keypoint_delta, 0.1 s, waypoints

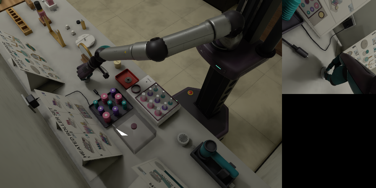R -350 1043 765, -20 93 32, -85 0 -53, 0, tips 14 34 124, 16 55 125, 6 44 66, -9 40 58, -21 40 53. Base. Camera 1067, -1 85 53, 100 2 0

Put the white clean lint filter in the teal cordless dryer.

R500486500496499497504499502t501511496i502490496m500500498r500500500l500501499 B500500500
